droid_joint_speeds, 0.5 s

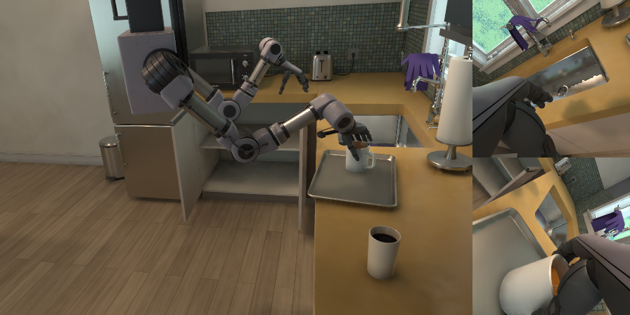R joints 36 0 81 28 -76 -65, 687 -197 990, 41 -9 -91, 46 88 12, 71, tips 16 6 124, 25 92 125, 5 93 125, -14 86 122, -36 86 110. L joints 39 -9 106 -9 -108 -3, 580 226 1125, 0 0 -100, -100 0 0, 96, tips 15 12 123, 26 -105 124, 5 -106 125, -16 -106 122, -40 -102 103. Torso joints 588. Base. Camera 91 -1323 1528, 12 91 -41, 99 -16 -6

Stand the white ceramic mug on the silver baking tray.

[0.00, 0.00, -0.01, 0.00, 0.01, 0.00, 0.24, -0.003, -0.072, 0.012, 0.004, 0.044, 0.002, 0.000, 0.022, 0.002, 0.000, 0.009, 0.000, 0.000, 0.002, 0.000, 0.00, 0.00, 0.00, 0.00, 0.00, 0.00, 0.00, 0.000, 0.000, 0.000, 0.000, 0.000, 0.000, 0.000, 0.000, 0.000, 0.000, 0.000, 0.000, 0.000, 0.000, 0.000, 0.000, 0.000, 0.000, 0.000]
